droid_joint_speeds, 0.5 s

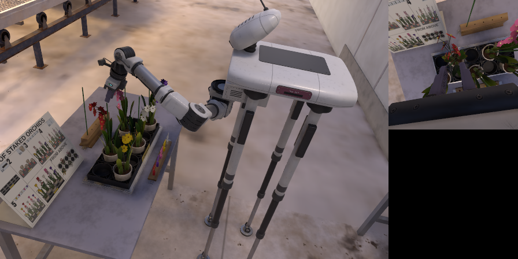R joints -80 108 65 97 76 93 -23, 719 220 387, 33 0 -94, 0 -100 0, 26. Torso joints 679. Base. Camera 228 1251 1107, 8 -79 -61, -97 -19 13

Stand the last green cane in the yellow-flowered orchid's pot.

[0.58, 0.09, 0.24, -0.46, 0.11, -0.08, -0.06, 0.76, 0.000, 0.000, 0.000, 0.000]
